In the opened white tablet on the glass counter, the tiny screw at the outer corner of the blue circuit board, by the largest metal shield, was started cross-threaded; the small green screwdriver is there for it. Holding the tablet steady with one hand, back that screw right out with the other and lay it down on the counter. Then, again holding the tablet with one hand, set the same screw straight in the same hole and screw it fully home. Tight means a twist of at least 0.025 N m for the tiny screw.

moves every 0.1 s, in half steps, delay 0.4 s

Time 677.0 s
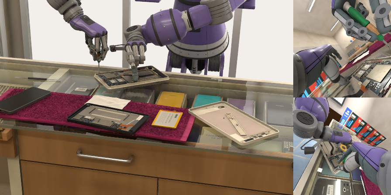C523 R464620607511599498587489452002t515536625i524553626m506553625r490542559e438577689 L492625587510564424505576565044t513493622i515410624m507456574r490460566e560588645

R500500500500530500500 Lt502505500
R500500500500528500500 Lt502506500
R500500500500528500500e490486522
R502500500498528500500 Lt502507500
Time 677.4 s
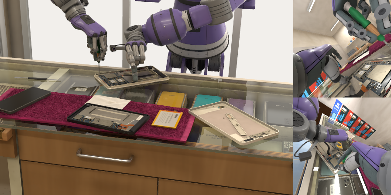C523 R464620607511599495575489435002t515536625i524553626m506553625r490542559e434577695 L492625587510564424505576565044t513493623i515410624m507456574r490460566e560588645

R500500500498530500500i499497499
R500500500500528500500t501507498 Lt502507499
R500500500500526498500 Lt502508499
R500500500500524498500
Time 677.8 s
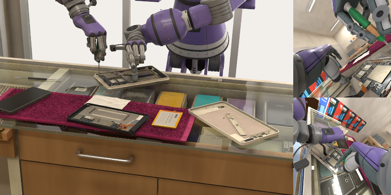C523 R464620607509599493560489421002t515536625i524553626m507553625r490542559e432575700 L493625587510564424505576565045t514493624i515410624m507456574r490460566e560588645

R500500500500514500500
Lt502508499
Lt502508499
hold
